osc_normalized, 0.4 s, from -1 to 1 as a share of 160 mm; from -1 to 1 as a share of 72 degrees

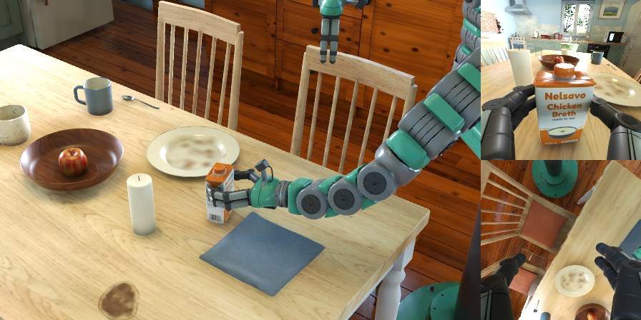R 537 -129 313, 0 0 -100, 31 95 0, 107, tips 0 -63 146, 12 61 147, -12 61 147. L 848 102 93, 78 -60 -17, -61 -79 0, 67, tips 0 45 146, 12 -40 147, -12 -40 147. Camera 1045 1355 1011, -16 -82 -56, -98 19 0

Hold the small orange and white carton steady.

[0.291, 0.244, -0.085, 0.000, 0.000, -0.560, -0.28, 0.000, 0.043, 0.005, 0.000, -0.087, 0.004, 0.000, -0.087, 0.004, -0.130, -0.031, 0.087, 0.000, 0.000, 0.000, 0.17, 0.000, 0.000, 0.000, 0.000, 0.000, 0.000, 0.000, 0.000, 0.000]
